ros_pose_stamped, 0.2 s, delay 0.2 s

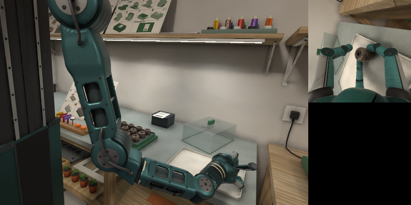R 544 216 37, 57 67 -47, -30 -36 -88, 42, tips 0 -30 152, 25 15 152, -26 15 152. Base. Camera 289 -395 421, -9 97 -24, 99 11 7
pose: {position: {x: 0.5443, y: 0.2163, z: 0.0366}, orientation: {x: -0.805, y: 0.295, z: -0.177, w: 0.483}}
gripper: {position: 0.0424}
thumb: {thumb_x: 0.0000, thumb_y: -0.0296, thumb_z: 0.1524}
index: {index_x: 0.0254, index_y: 0.0147, index_z: 0.1521}
middle: {middle_x: -0.0256, middle_y: 0.0148, middle_z: 0.1521}
base: {forward: 0.0000, left: 0.0000, turn_left: 0.000}

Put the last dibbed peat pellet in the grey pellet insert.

pose: {position: {x: 0.5447, y: 0.2175, z: 0.0370}, orientation: {x: -0.838, y: 0.303, z: -0.155, w: 0.427}}
gripper: {position: 0.0485}
thumb: {thumb_x: 0.0000, thumb_y: -0.0326, thumb_z: 0.1524}
index: {index_x: 0.0296, index_y: 0.0168, index_z: 0.1530}
middle: {middle_x: -0.0276, middle_y: 0.0158, middle_z: 0.1521}
